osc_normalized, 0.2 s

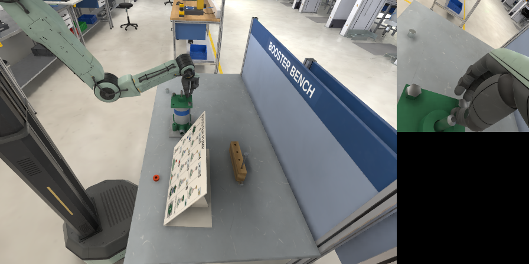R 651 -36 216, 3 3 -100, 73 68 4, 23, tips 20 35 149, 30 77 150, 8 77 150, -13 49 80. Base. Camera 159 -857 808, 42 60 -68, 84 -54 4

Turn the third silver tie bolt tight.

[0.002, 0.004, 0.002, 0.018, -0.007, -0.024, 0.70, -0.005, -0.001, 0.006, 0.000, -0.011, 0.005, 0.000, -0.016, 0.005, 0.000, 0.000, 0.000, 0.000, 0.000, 0.000]
